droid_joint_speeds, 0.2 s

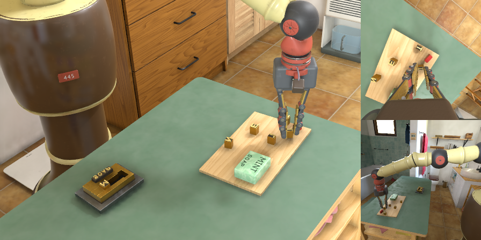R joints -33 64 28 22 0 66 -123, 718 450 845, -1 -1 -100, 40 91 -1, 17. Torso joints 280. Camera 1577 -100 1592, -78 25 -58, 35 93 -7

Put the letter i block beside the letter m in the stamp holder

[0.00, -0.13, 0.01, 0.06, 0.00, 0.06, 0.00, 0.90, 0.000]
